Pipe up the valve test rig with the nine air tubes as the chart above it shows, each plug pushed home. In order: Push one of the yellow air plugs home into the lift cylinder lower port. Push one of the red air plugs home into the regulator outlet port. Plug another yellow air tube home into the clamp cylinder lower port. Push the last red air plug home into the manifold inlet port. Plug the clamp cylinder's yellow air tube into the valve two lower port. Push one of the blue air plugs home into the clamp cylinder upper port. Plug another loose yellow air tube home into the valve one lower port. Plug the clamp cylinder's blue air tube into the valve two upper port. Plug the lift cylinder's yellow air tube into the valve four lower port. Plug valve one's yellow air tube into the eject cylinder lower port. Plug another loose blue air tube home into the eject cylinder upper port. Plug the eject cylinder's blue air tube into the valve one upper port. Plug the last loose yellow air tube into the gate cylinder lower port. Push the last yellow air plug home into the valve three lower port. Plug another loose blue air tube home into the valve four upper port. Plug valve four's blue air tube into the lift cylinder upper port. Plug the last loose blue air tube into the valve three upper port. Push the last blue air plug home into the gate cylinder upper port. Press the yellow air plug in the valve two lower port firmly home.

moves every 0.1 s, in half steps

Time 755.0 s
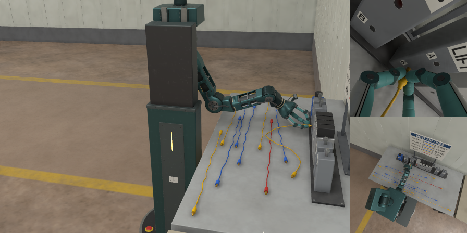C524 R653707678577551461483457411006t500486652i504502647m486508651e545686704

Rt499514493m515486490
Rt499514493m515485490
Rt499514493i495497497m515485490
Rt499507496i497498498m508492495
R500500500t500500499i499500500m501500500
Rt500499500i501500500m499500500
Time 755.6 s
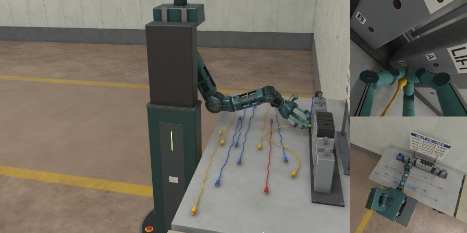C524 R653707677577550460483457411008t500484652i503502647m486508652e545686704

Rt500499500i502501500m499501500
Rt500499500i503502500m498501500
Rt500498500i503502501m498501500
Rt500494500i510506503m495503500
Rt500494500i511506504
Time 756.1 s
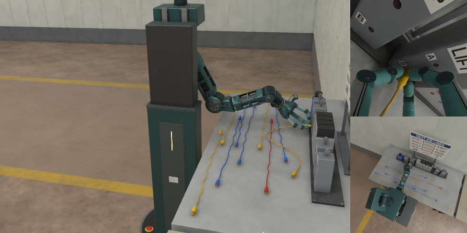C524 R654707677577550460483457411019t500480652i510506648m482511652e545686704

Ri511506504m497502500
Ri507504503
Ri505503502
Ri505503502
Ri505503502
Rt500500501i506503503m500500501
hold
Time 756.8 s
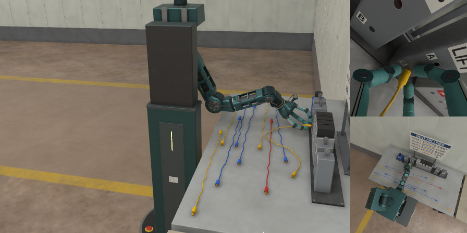C524 R653707678577550461483457411028t500477652i517510651m480512652e545686704

R498502500498496498500i507504503
R490504501497490494500
R484506502497484492500t500506500i498499501m505497500
R481510504495482489500
R483512504495482489500t500506500i493496499m505497500
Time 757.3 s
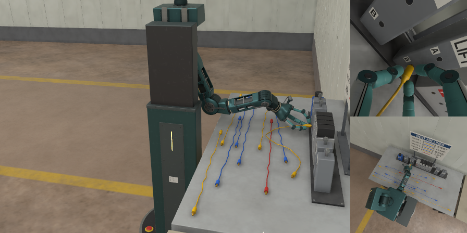C524 R650708678584544468490455411022t500482653i518510653m483510653e540688703

R483514504497482492500t500506499i494497499m505497499
R488510502499488494500t500506500i495497500m505497500
Rt500505500i495497500m505497500
Rt500502500i498499499m502499500
Rt500505497i491495495m507496496
Rt500506496i491495494m507496495
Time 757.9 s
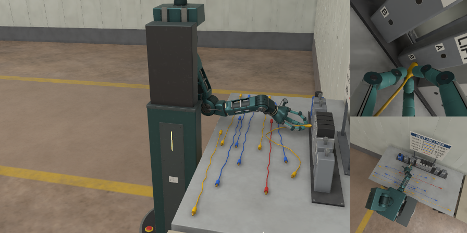C524 R648709679588540474494454411010t500488653i514508653m489506652e537689703

Rt500508496i488493494m509495495
Rt500508496i487493494m509495495
Rt500509496i486492493m510494494
Rt500510496m511494494
Rt500511495i485491491m512493493
Rt500511494i484490490m513492492
R502500500t500512494i482490490m514492492
R506496499t500513493i481489489m515491490
R513496496i480489488m516491489
